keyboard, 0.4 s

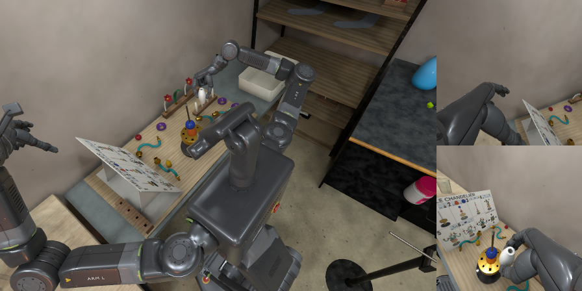R -103 699 795, -11 91 -40, -97 -1 25, 27, tips 16 24 125, 24 65 126, 6 66 126, -10 42 56, -22 42 51. L -519 490 404, 15 88 45, 80 16 -58, 96, tips 15 12 123, 23 -106 124, 6 -106 125, -10 -40 66, -22 -39 60. Base. Camera 1876, -4 80 59, 100 4 0

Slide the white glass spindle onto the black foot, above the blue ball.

R> a55 r49 s36 q13 x15 L> a1
